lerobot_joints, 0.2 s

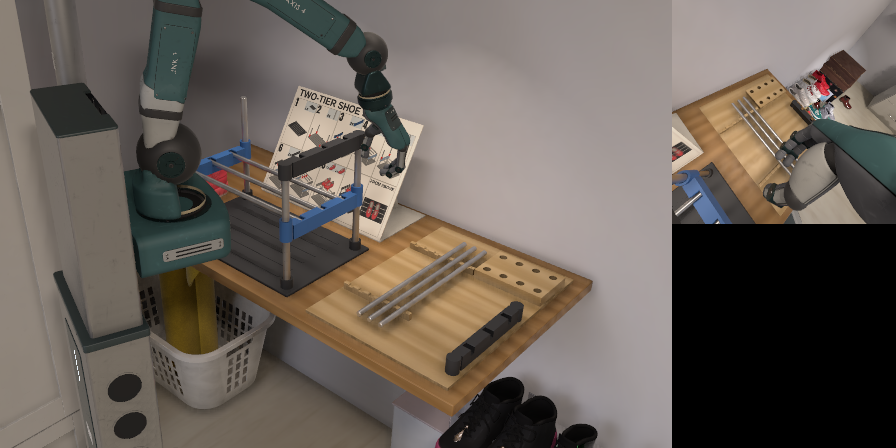R joints 14 3 122 42 47, 462 -64 312, -11 48 -87, 50 -73 -47, 35, tips 15 22 124, 24 72 125, 7 72 125. Torso joints 698. Base. Camera -290 -1239 929, 43 76 -48, 88 -48 2
{"j1.pos": 14.1, "j2.pos": 3.0, "j3.pos": 122.3, "j4.pos": 42.0, "j5.pos": 47.4, "grip.pos": 37, "thumb_x.pos": 15.1, "thumb_y.pos": 21.7, "thumb_z.pos": 124.3, "index_x.pos": 23.6, "index_y.pos": 71.6, "index_z.pos": 125.4, "middle_x.pos": 6.8, "middle_y.pos": 71.9, "middle_z.pos": 125.4, "t1.pos": 697.9, "forward.pos": 0.0, "left.pos": 0.0, "turn_left.pos": 0.0}

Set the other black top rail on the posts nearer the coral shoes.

{"j1.pos": 16.5, "j2.pos": 8.1, "j3.pos": 118.5, "j4.pos": 42.5, "j5.pos": 32.6, "grip.pos": 37, "thumb_x.pos": 15.3, "thumb_y.pos": 22.0, "thumb_z.pos": 124.3, "index_x.pos": 23.6, "index_y.pos": 71.7, "index_z.pos": 125.4, "middle_x.pos": 6.8, "middle_y.pos": 72.0, "middle_z.pos": 125.3, "t1.pos": 697.9, "forward.pos": 0.2, "left.pos": 0.0, "turn_left.pos": 0.0}
